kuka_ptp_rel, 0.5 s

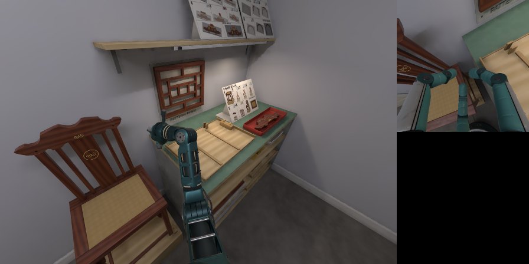R joints -78 47 94 51 -71 124, 87 649 188, -17 71 -68, 70 -40 -59, 29, tips 0 -23 153, 20 11 152, -20 11 153. Torso joints 497. Base. Head 67 36. Camera 64 80 607, 32 74 -59, 92 -39 0

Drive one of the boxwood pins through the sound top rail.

PTP_REL {A1 -0.09, A2 -0.01, A3 0.10, A4 -0.11, A5 -0.01, A6 0.11}
GRIP(29.9)
SET_base({forward 141.7, left 7.3, turn_left 5.95})
